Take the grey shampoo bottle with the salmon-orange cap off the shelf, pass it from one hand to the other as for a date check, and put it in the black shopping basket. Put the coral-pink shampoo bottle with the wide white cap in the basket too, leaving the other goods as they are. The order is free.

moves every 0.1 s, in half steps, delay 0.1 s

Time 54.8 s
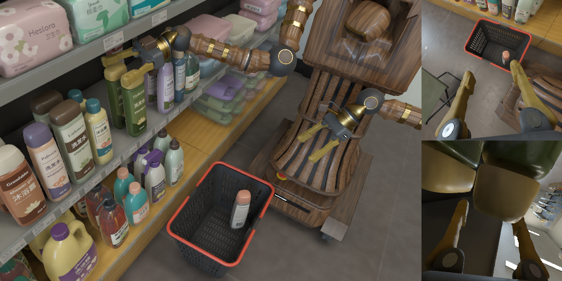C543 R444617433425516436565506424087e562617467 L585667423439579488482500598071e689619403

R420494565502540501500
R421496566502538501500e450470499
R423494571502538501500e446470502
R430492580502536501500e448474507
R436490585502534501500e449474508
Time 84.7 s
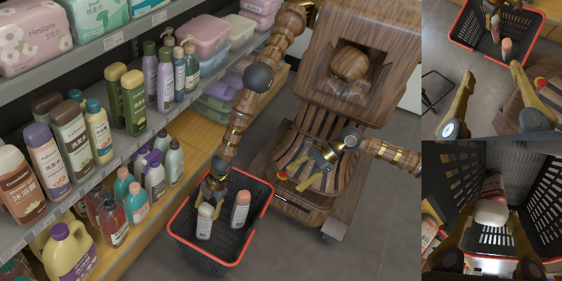C543 R516749419484597480579500439057e546628459 L585702423439579488482501598071e689653403

R500496504500500500490
R500496504500500500490
R500496504500500500490
hold
hold
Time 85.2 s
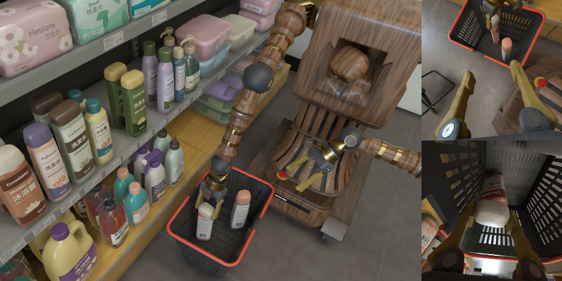C543 R516749419484597480579500439056e546628459 L585702423439579488482501598071e689653403

hold
hold
R502494505498496499500
R502494504497490501500
R501494503499486502500
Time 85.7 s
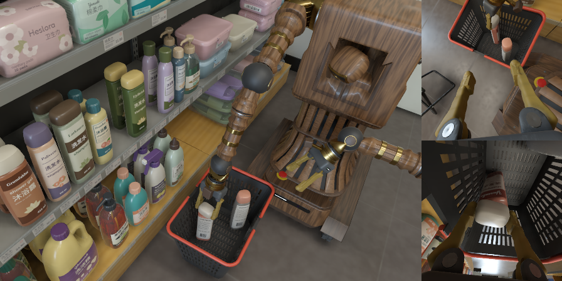C543 R516749419485597480580500440056e546628459 L585702423439579488482501598071e689653403

R502496501500482500500
R501496503500482500500
R501496503500482500500
R501496503500482500500
R501496503500482500500
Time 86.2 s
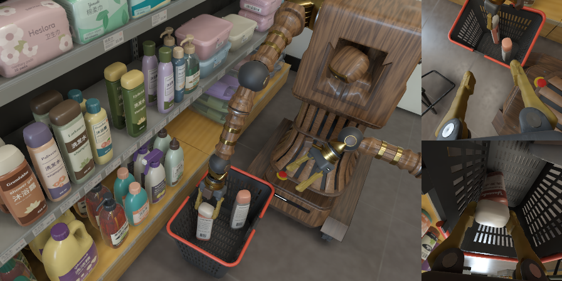C543 R516749418487597478587500450056e543627461 L585702423439579488482501598071e689653403

R502496504500482500500
R502496504500482500500
R502496504498482499500
R501496503498482499500
R502496504500482500500
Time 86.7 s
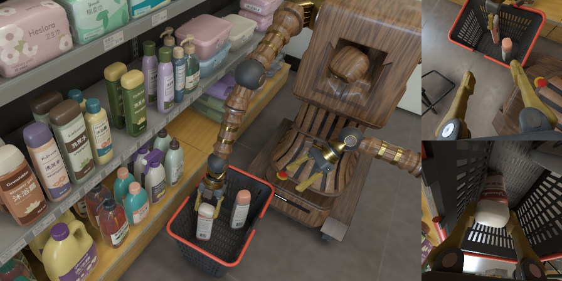C543 R516749418490597476592500461056e541628463 L585702423439579488482501598071e689653403

R502496504500482500500
R502496504500482500500
R501496503500482500500
R501496503500482500500
R502496504500482500500
